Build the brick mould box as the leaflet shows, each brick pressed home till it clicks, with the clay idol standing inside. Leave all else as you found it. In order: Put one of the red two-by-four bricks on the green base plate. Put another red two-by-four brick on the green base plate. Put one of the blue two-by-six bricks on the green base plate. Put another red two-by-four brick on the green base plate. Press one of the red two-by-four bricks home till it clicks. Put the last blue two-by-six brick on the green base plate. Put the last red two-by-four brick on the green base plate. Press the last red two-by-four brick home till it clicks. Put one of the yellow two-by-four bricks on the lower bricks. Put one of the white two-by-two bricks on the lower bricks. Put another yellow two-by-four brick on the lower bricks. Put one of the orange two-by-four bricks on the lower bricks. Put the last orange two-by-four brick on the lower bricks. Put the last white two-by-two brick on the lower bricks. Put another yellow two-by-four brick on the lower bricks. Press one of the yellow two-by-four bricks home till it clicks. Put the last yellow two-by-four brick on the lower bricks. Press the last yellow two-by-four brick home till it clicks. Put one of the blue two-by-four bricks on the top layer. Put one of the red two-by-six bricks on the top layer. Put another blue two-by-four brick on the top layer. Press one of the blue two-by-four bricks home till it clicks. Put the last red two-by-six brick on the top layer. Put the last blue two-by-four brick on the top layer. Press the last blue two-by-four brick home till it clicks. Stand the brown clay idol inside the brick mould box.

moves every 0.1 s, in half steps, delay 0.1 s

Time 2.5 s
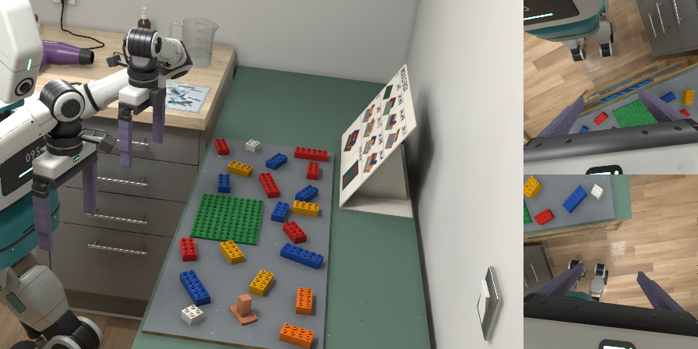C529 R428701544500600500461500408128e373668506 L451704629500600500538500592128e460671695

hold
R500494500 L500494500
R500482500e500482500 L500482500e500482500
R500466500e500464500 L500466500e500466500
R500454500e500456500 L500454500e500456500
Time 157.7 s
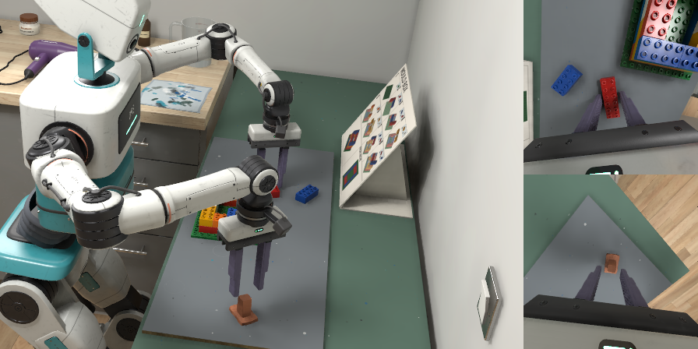C529 R515733548500600500413500450045e450671511 L529747675500600500403500474043e489672738

L500500500500500500460
L500500500500500500460
L500500500500500500490
L500500500500500500490
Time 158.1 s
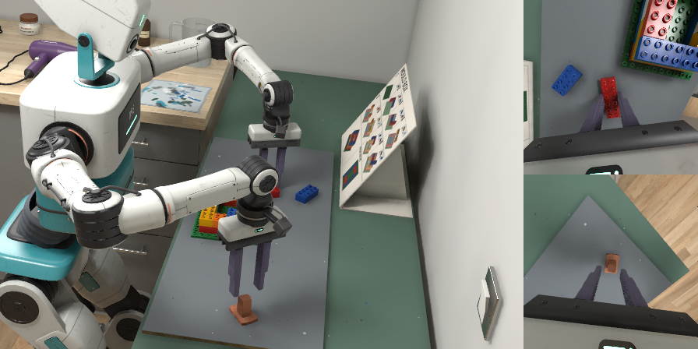C529 R515733548500600500413500450045e450671511 L529747675500600500403500474030e489672738

L500500500500500500490
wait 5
L499474497
L495446493
L482426482500504500500
L468418466499510502500
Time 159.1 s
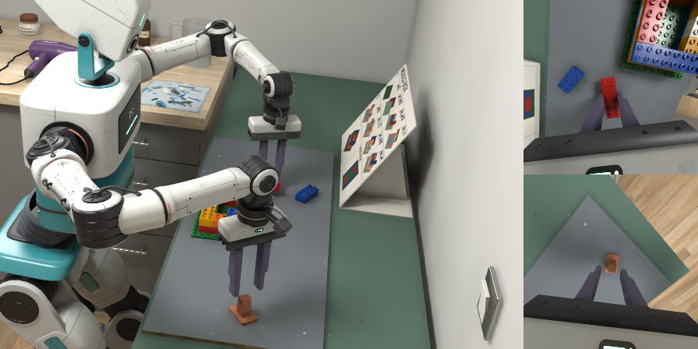C529 R515733548500600500413500450045e450671511 L527737673500600500403500475030e488668738

L457422453502512501500e501452471
L445434440502514501500
L438446432500516500500
L434458428499518502500
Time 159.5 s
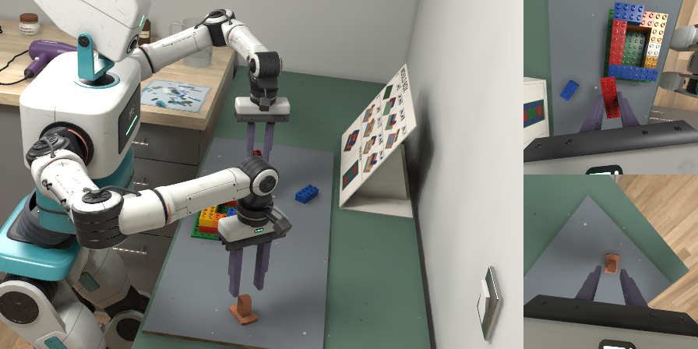C529 R515733548500600500413500450045e450671511 L517723662501600500401501484030e489660733

L431472424499518502500
L429486423499518502500
L430502421499520502500
L435520426499518502500
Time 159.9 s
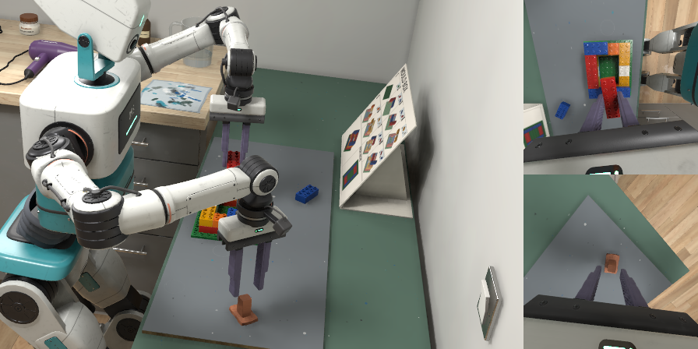C529 R515733548500600500413500450045e450671511 L502718646500600500400500498030e491655721

L451542446500514500500e513502453
L470554467498508499500
L485542486497504501500
L496522495
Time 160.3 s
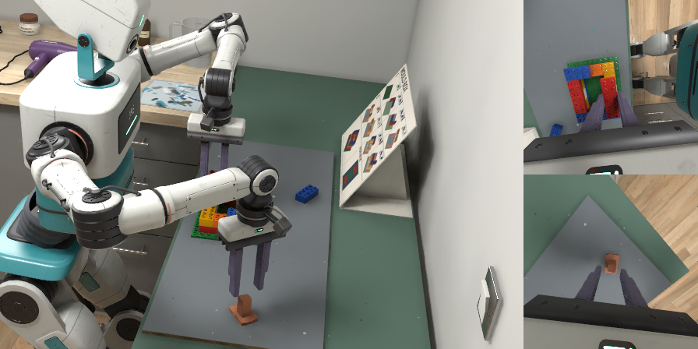C529 R515733548500600500413500450045e450671511 L492727635500600501400500507030e494655710

L500510500
hold
hold
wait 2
L499512502
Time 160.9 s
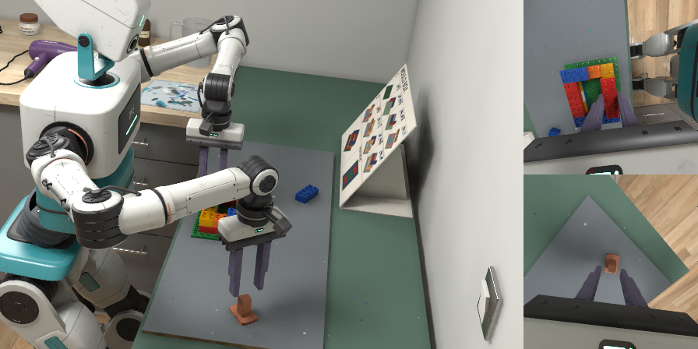C529 R515733548500600500413500450045e450671511 L492729635500600500400500508030e495657710

L497522501
L497524501
L499520502
L501516503
